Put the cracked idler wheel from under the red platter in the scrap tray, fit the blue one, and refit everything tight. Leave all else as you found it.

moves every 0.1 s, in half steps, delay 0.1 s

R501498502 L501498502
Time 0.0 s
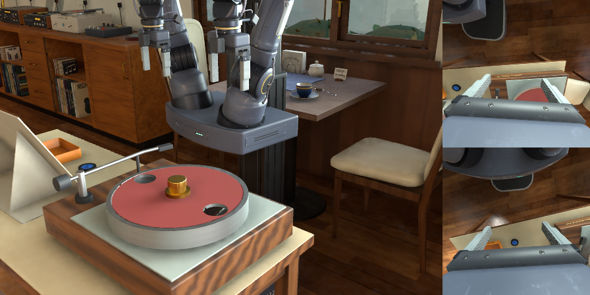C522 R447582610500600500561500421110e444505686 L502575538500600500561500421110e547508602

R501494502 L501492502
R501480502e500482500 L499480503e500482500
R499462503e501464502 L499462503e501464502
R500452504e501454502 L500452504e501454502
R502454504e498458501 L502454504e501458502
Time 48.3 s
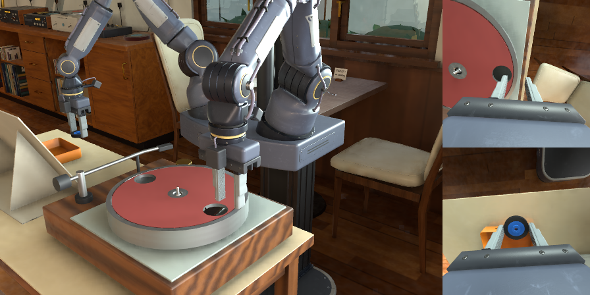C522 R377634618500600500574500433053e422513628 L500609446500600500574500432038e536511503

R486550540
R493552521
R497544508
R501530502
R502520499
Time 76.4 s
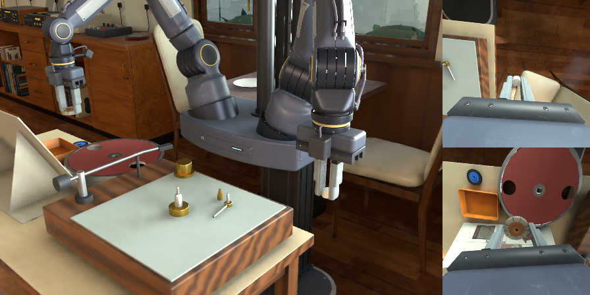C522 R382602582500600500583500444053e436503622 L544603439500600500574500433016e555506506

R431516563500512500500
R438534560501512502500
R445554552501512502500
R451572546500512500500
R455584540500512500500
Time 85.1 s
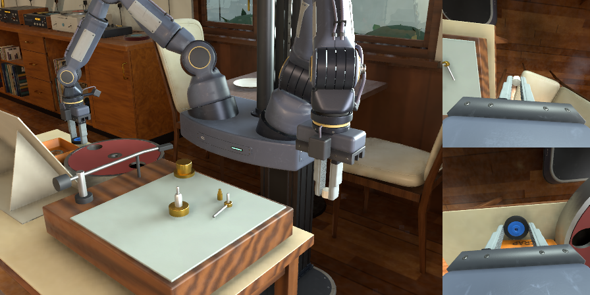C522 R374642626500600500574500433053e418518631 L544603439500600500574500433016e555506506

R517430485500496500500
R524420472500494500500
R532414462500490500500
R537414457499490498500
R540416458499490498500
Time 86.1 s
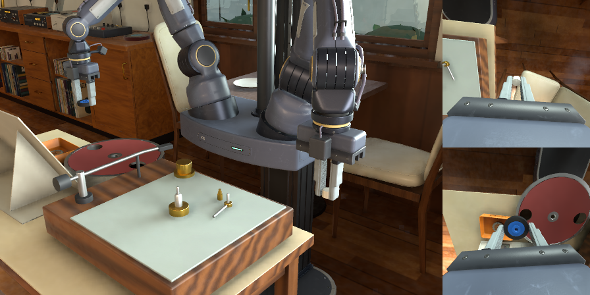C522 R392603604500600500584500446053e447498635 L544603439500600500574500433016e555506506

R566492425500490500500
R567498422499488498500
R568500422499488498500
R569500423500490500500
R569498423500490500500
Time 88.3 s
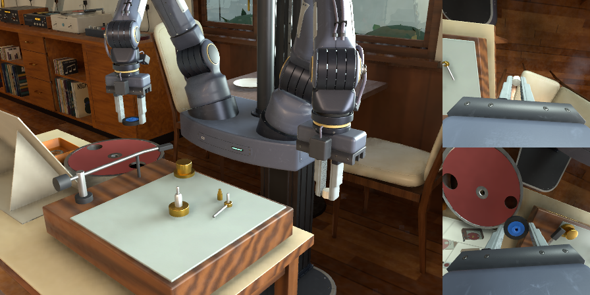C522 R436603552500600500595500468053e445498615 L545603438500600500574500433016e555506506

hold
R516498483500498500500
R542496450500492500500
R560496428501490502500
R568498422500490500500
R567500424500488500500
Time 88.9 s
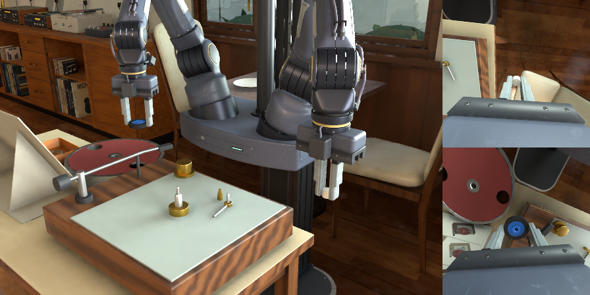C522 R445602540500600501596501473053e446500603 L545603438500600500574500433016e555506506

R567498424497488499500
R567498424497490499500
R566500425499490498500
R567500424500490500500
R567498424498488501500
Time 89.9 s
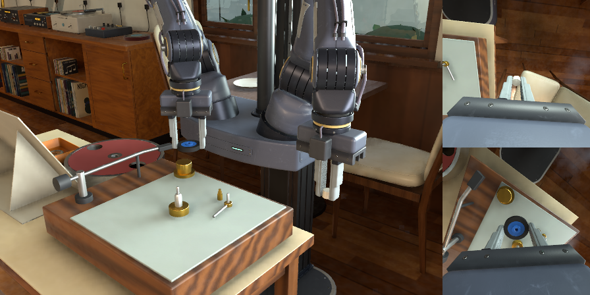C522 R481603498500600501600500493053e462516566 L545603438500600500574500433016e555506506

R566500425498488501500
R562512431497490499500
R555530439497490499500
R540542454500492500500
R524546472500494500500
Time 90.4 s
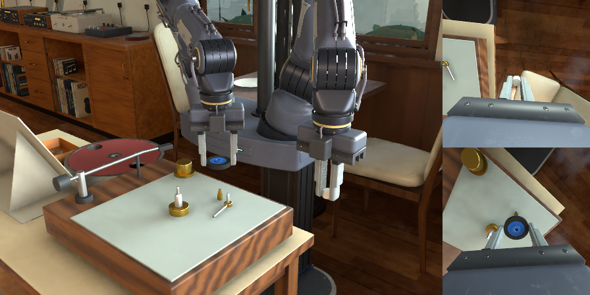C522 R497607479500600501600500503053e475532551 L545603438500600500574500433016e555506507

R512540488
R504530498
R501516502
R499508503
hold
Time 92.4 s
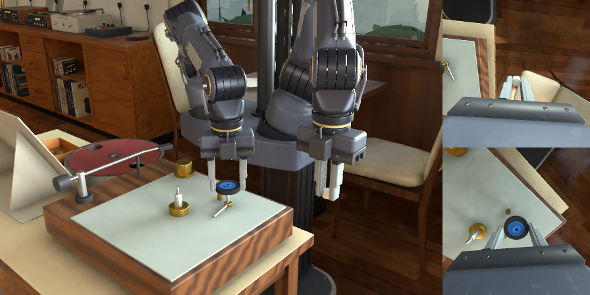C522 R500618476500600501600500504053e477537548 L545603438500600500574500433016e555506507

R501508502
R502510504
R499508503
R499508503
R499508503
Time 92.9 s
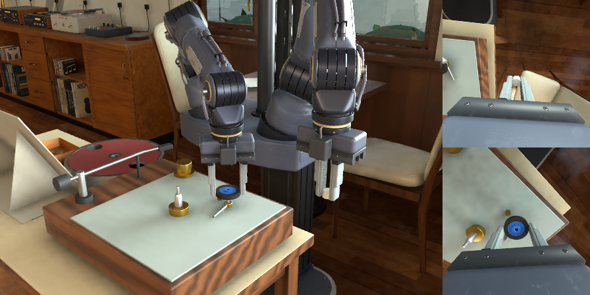C522 R500620476500600501600500504053e477538548 L545603438500600500574500433016e555506507

R500510504
R500510504
R500510504
R500508504
R499508503
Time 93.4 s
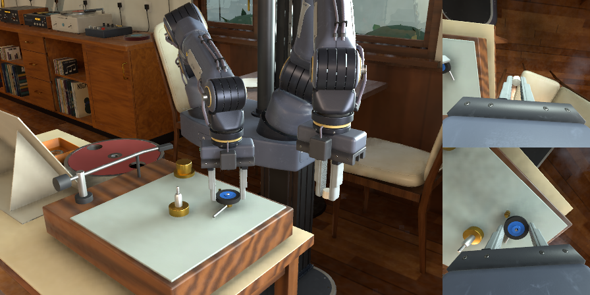C522 R500623476500600500600500504053e476539547 L545603438500600500574500433016e555506507

R499510503
R499510503
R500506504
hold
hold
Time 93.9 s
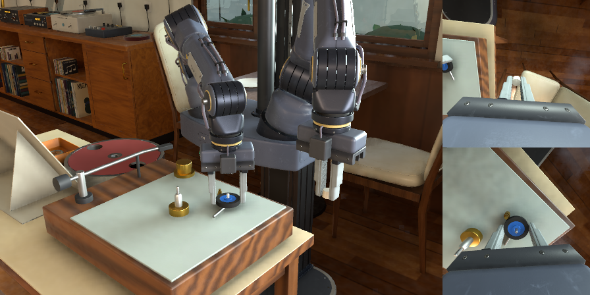C522 R500625476500600500600500504053e476540547 L545603438500600500574500433016e555506506

R499498503
hold
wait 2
R499498503498500501517
hold
R499498503500500500500
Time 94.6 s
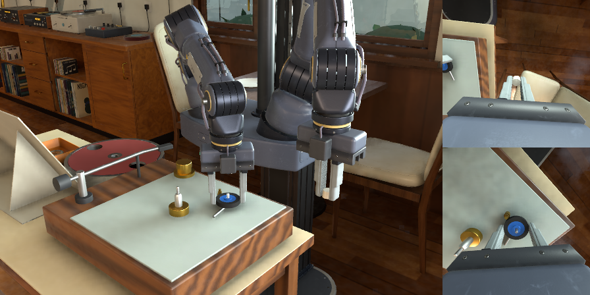C522 R500625476500600500600500504053e477540547 L545603438500600500574500433016e555506507

hold
hold
hold
R502490504
R502470504
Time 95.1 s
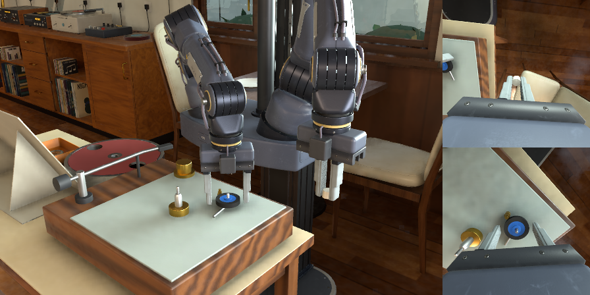C522 R500624476500600501600500504070e477540547 L545603438500600500574500433016e555506507

R497446508500502500468
R488424517500504500500
R475416530500506500500 L493498508
R460428546500510500500 L476498523
R449450559500512500500 L457496539
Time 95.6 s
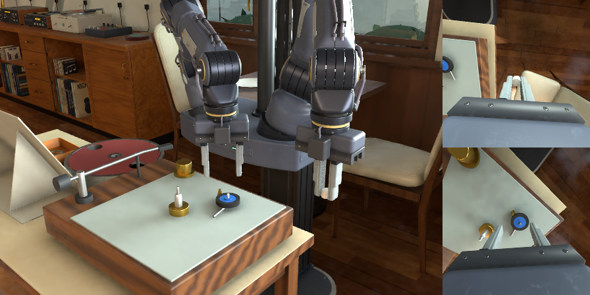C522 R495607482500600500600500500044e472527554 L543603440500600500574500433016e555505507

R439470570500514500500 L435496554
R435488577500514500500 L425496561
R431496581500514500500 L422498568
R431498581502514499500 L422498568
R431498581502514499500 L420498568
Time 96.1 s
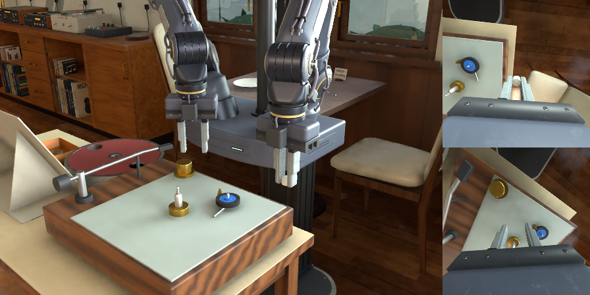C522 R477603502500600500599500487038e460512571 L524603456500600500574500433016e553501515

R430498579500514500500 L421500566
R431498581501512502500 L423502565
R433498580501512502500 L428510562
R429498582502514499500 L436530556
R430498579502514499500 L450544543
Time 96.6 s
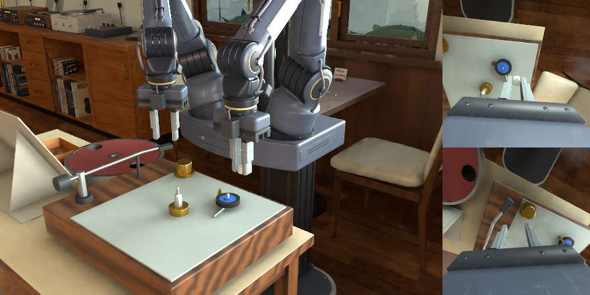C522 R459603523500600500597500475038e451503589 L504606472500600500574500433016e547500518

R429500582500514500500 L468550529
R432500578500514500500 L484544517
R433498578501512502500 L495532507
R433498578501512502500 L499518503
R431498581500514500500 L501508502
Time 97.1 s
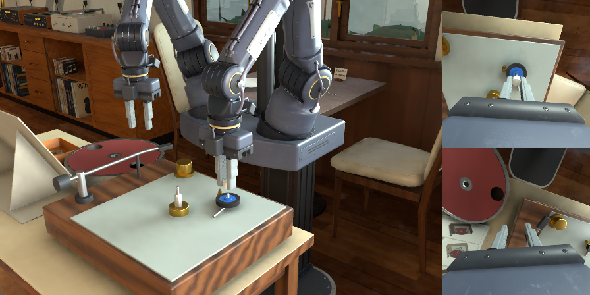C522 R440603544500600500593500463038e446499608 L499616476500600500574500433016e540502514

R433498580500514500500 L501502502
R433498580503514501500
R430498579503514501500
R430500579500514500500
R433500578500512500500
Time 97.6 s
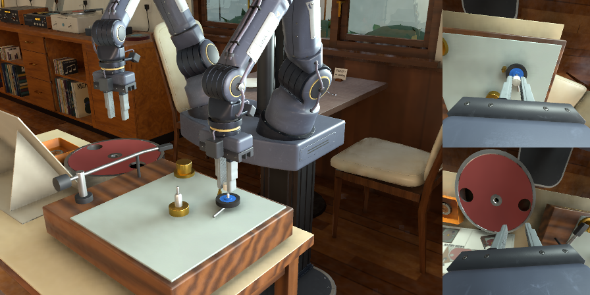C522 R421603565500600500587500451038e446497623 L499617476500600500574500433016e539502514

R433498580501512502500
R432498578501514502500
R432498578500514500500
R432498578500514500500
R431498581501514502500
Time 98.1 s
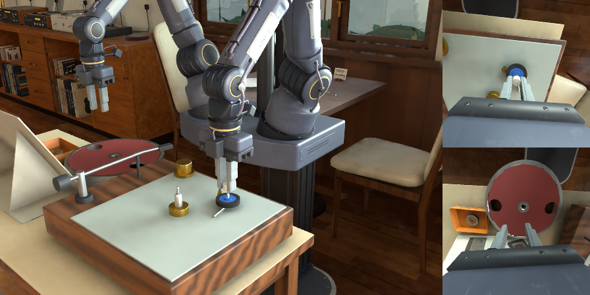C522 R403603586501600500580499441038e447497631 L499617476500600500574500433016e539502514

R432498578501514502500
R433498580500514500500
R445500565500510500500
R469500537501506502500
hold
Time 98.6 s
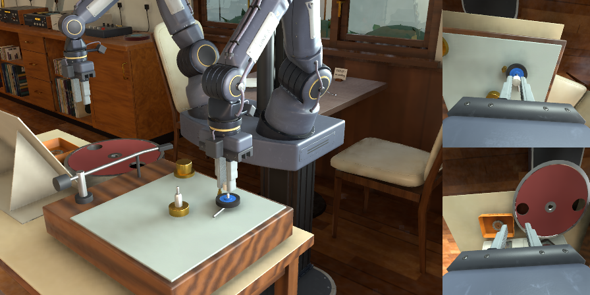C522 R388603603500600500574499433038e445499633 L499617476500600500574500433016e539502514

hold
hold
hold
hold
R504498498 L503500501
R503500496 L504500498
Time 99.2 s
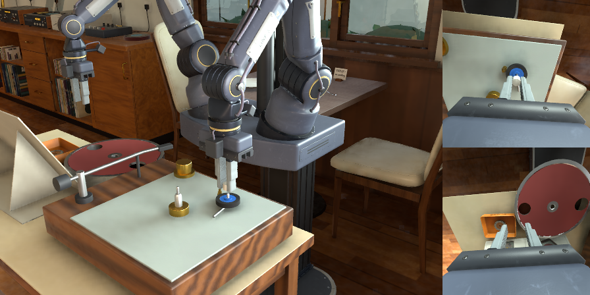C522 R388603603500600500574500432038e445499633 L499617476500600500574500433016e539502514

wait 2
R503498501
hold
L502502504
L502506504
L504508503
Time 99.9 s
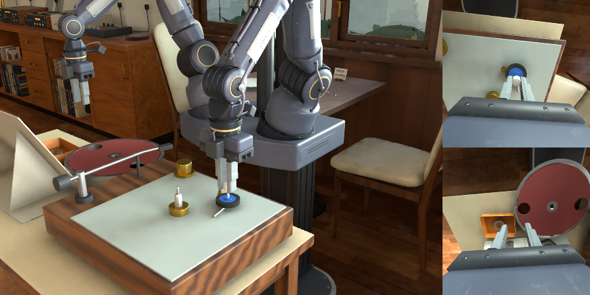C522 R388603603500600500574500433038e445499633 L499617476500600500574500433016e539503514

L503510501
L503510501
L501510502
L501510502
L501510502
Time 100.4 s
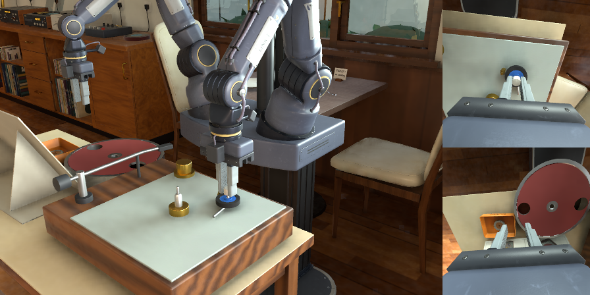C522 R388603603500600500574500433038e445499633 L499620476500600500574500433016e538504512

L503510501
L503510501
L501510502
L501514502
L501514502
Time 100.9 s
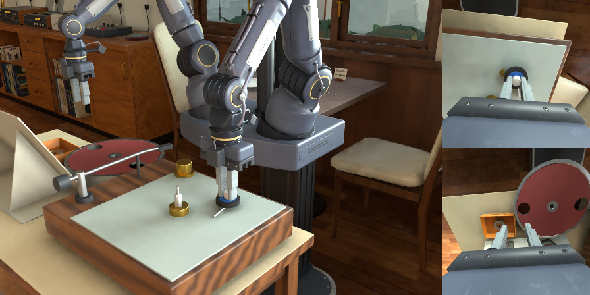C522 R388603603500600500574500433038e445499633 L499622476500600500574500433016e537504512

L502500499
L501500502
hold
hold
hold
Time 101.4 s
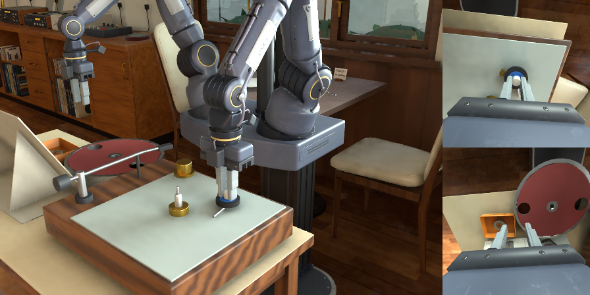C522 R388603603500600500574500433038e445499633 L499622476500600500574500433016e537504512

hold
L501500502500500500519
hold
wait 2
L503498501
R503508501 L503484501
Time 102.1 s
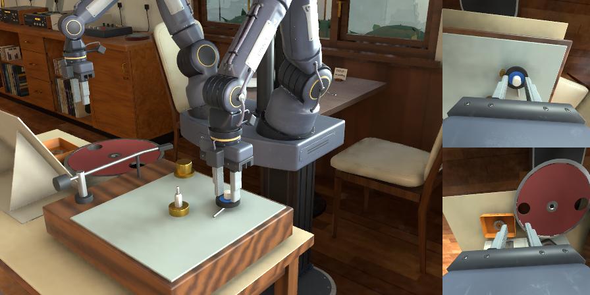C522 R388603603500600500574500433038e445499633 L499622476500600500574500433035e537504512

R504524503 L503462501
R504546504 L495438509
R502566504 L487422520
R502580504 L476426537500500500503
R503582501 L464446553
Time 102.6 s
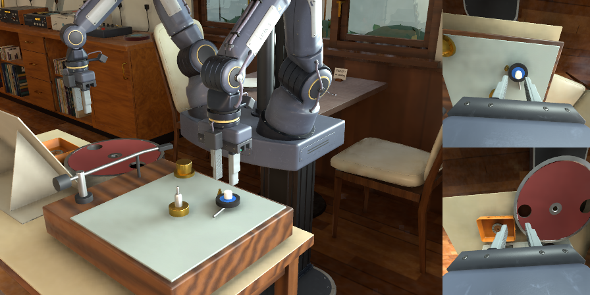C522 R388615603500600500574500432038e437502628 L497608479500600500574500433035e544499519

R503572501 L454470570
R501556502 L448486579
R501538502 L443496584
R503524501 L442498586
R503514501 L444500586
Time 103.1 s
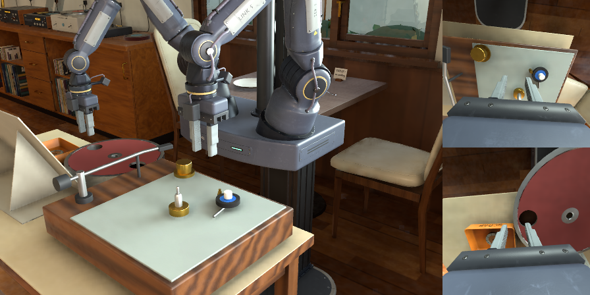C522 R388630604500600500574500432038e429508623 L484602498500600500574500433038e540497526

R503506501 L443500584
L443500584
L443498584
L443498584
L443498584
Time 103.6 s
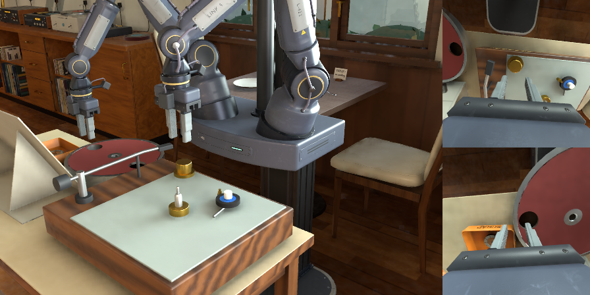C522 R388632604500600500574500433038e428508623 L468602521501600500574499433038e529497533

L444500581
L441500580
L442506576
L444516568
L451536560
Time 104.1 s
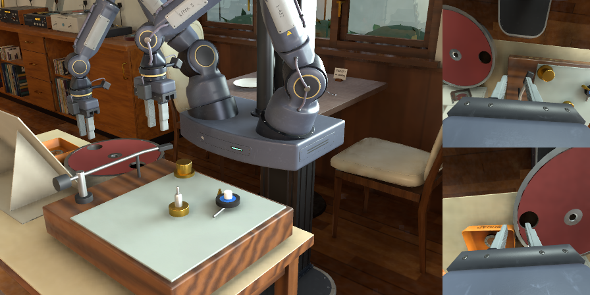C522 R388632604500600500574500432038e428508623 L452604542501600500574499433038e515501542

L460558546
L468576538
L472586534
L481578525
L488564517
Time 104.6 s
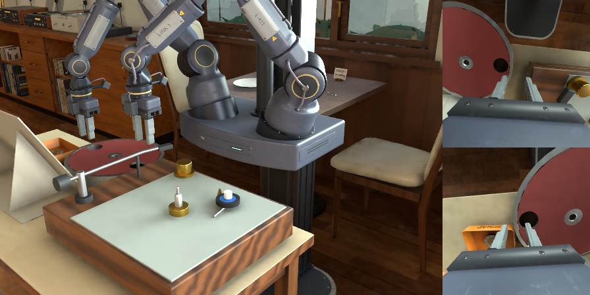C522 R388632604500600500574500432038e428508623 L442622554501600500574499433038e498512548

L493544508
L499530503
L503516501
hold
L502502499
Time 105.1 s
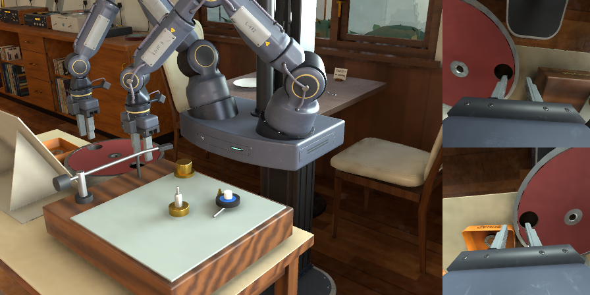C522 R388632604500600500574500433038e428508623 L440632555500600500574500433038e494516549

L502500499
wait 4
L504498500
hold
hold
R502500499 L502500499
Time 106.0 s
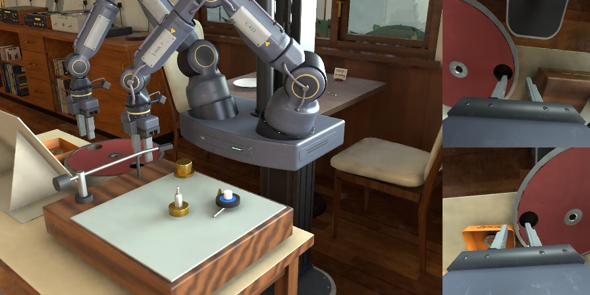C522 R388632604500600500574500432038e428508623 L441632555500600500574500433038e494516549

R503512501 L503512501
R503526501 L504526503
R501532502 L504534503
R501534502 L503534501
R503532501 L503534501
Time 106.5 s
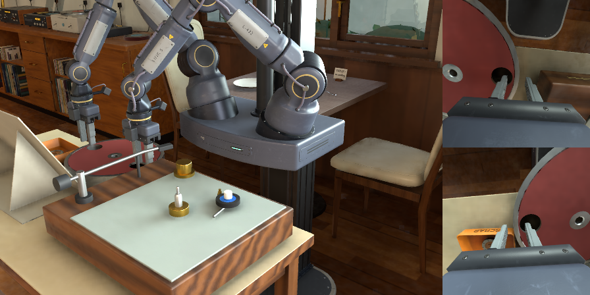C522 R388639604500600500574500433038e424512621 L441639556500600500574500433038e490519549

R504534500 L503534501
R503534501 L502534499
R500530500 L502530499
R503518501 L502520499
hold
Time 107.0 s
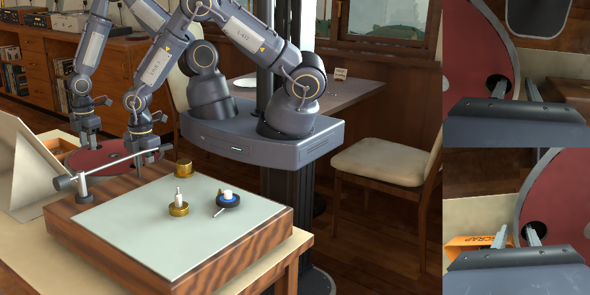C522 R388647604500600500574500433038e418517618 L441647556500600500574500433038e486524550

R503498501
R502498499500500500462 L503498501500500500461
R502498499
hold
hold
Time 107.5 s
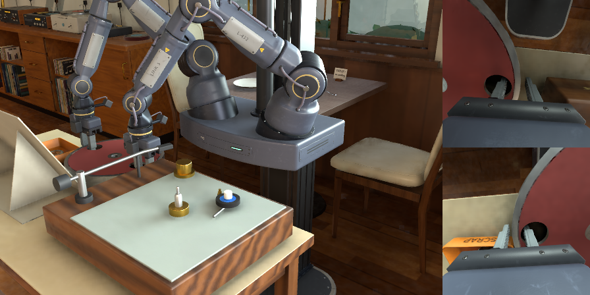C522 R388647604500600500574500433015e418517618 L441647556501600500574500433038e486525550

hold
hold
hold
hold
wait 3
R503472501 L503472501
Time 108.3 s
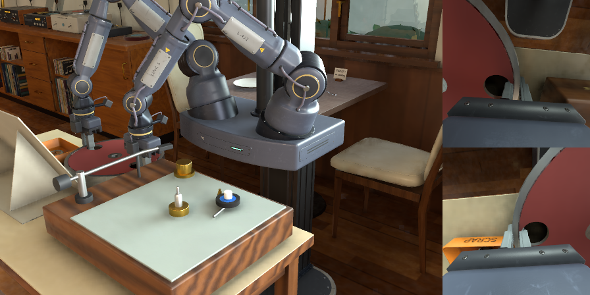C522 R388647604500600500574500432011e418517618 L441647556500600500574500432010e486524549

R503446501 L503446501
R502418499 L502420499
R504404500 L504406498
R503398501 L502398499
R503398501 L502398499
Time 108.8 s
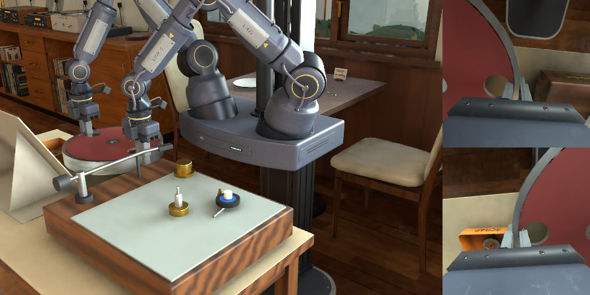C522 R388630604500600500574500432011e431506625 L441630556500600500574500432010e496513549

R502400499 L502400499
R504400496 L504400496
R511412486 L511412486
R520424472 L518424473
R534448452 L532448451
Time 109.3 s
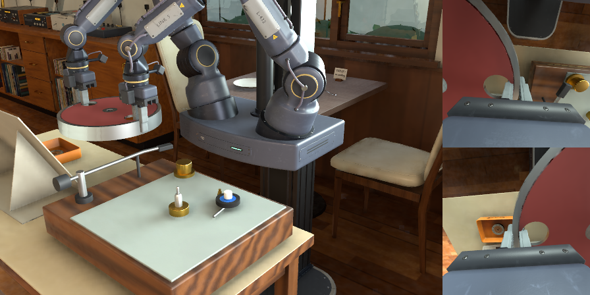C522 R389606602500600500574500432011e445499632 L442606554500600500574500432010e509504546

R544470436 L544472436
R551486423 L551486423
R554492420 L554490420
R556494419 L554494420
R553494422 L553494422
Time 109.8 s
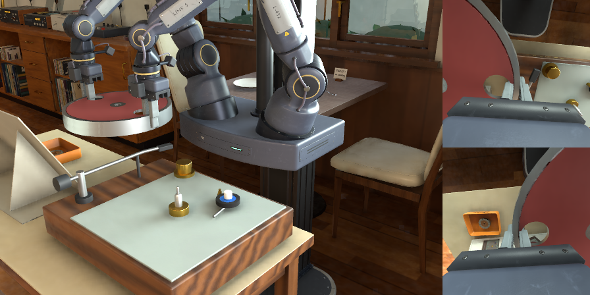C522 R401602583500600500574500432011e446498629 L454602535500600500574500432010e521499537

R555494422 L552494421
R556494419 L553494418
R554494420 L553494422
R554494420 L555494422
R554492420 L552494421
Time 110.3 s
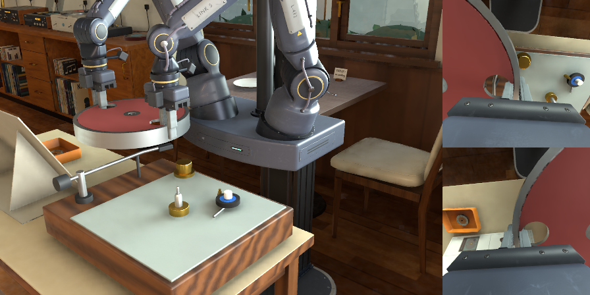C522 R415602562500600501574500432011e444499618 L468602514500600500574500432010e531498528

R553494422 L552494421
R553494422 L552494421
R552494421 L550494422
R547494419 L547494419
R542494417 L542494417
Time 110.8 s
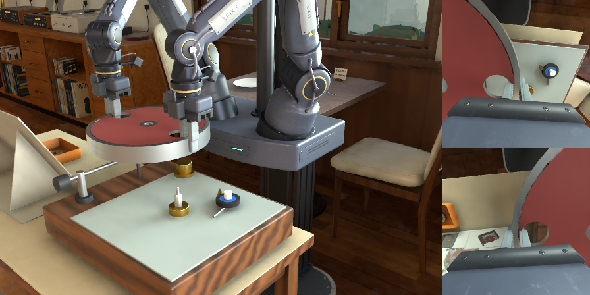C522 R428602540500600501574500432011e445501603 L481602492500600500574500432010e539499522

R540494413 L538494414
R536494415 L536494415
R535494413 L533494414
R535494413 L533494414
R535494413 L533494414
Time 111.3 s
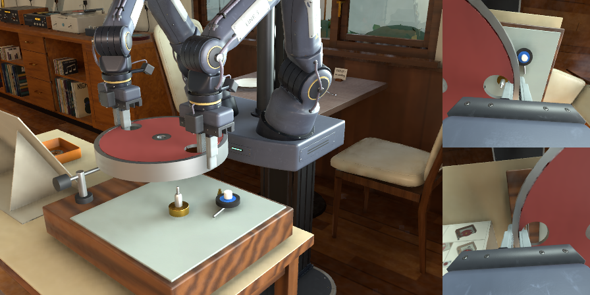C522 R438602516500600501574500432011e447508584 L491602468500600501574500433010e540503514

R534494416 L533494414
R532504424 L529504423
R527514433 L526514431
R517524458 L516524456
R507526483 L507526483
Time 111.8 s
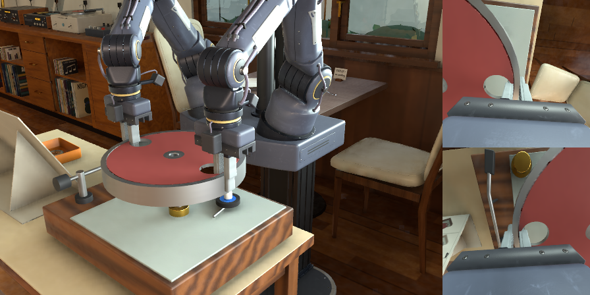C522 R447605495500600501574500432011e452518568 L500605447500600501574500432010e538509504

R500516500 L500514500
hold
hold
hold
hold
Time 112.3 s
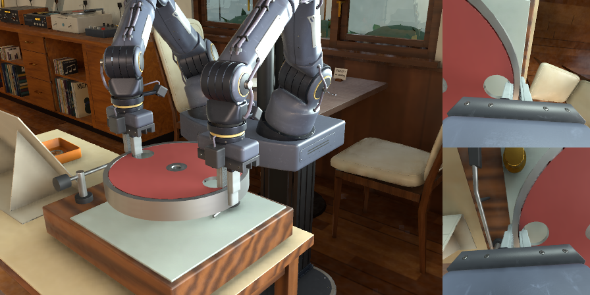C522 R447609494500600500574500432011e452519567 L500609446500600500574500432010e538510503

hold
L498494505
R498492505 L496492506
hold
R500492504
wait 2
R502494504499498503500 L500496504
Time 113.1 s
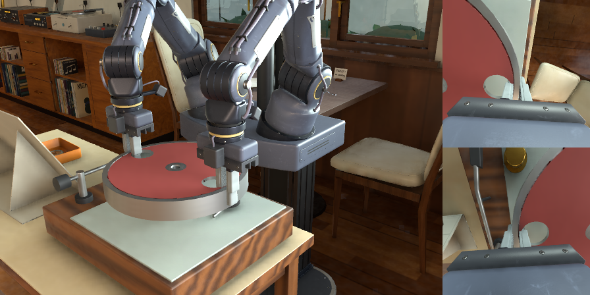C522 R447609495500600500574500432011e451519567 L499609446500600500574500432010e537510503

R501498502 L500500504
R501502502 L499502503
R499504503 L499502503
R499506503 L499504503
R500504504 L500504504
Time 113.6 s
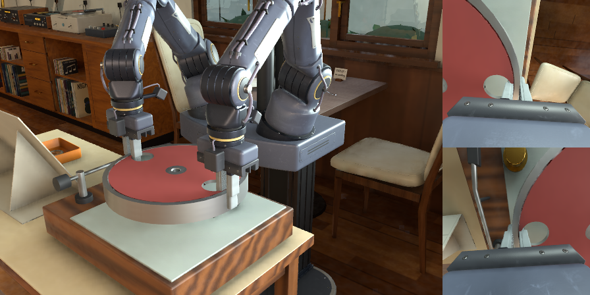C522 R446611494500600500574500432011e451520566 L499611446500600500574500432010e537511502

R502504504 L500504504
R501504502 L500502504
R501504502 L500502504
R502504504 L499502503
R502504504 L499504503
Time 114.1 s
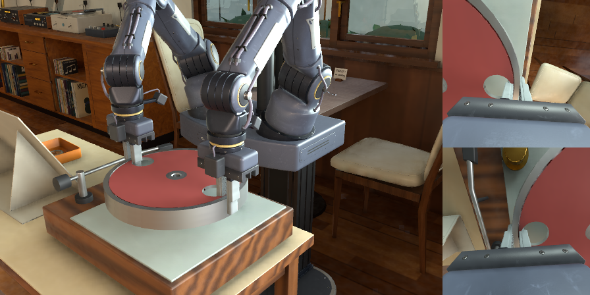C522 R446614494500600500574500432011e451521565 L499614446500600500574500432010e536512501

R502504504 L500504504
R499504503 L500504504
R499504503 L500502504
R501504502 L500504504
R502504504 L500504504
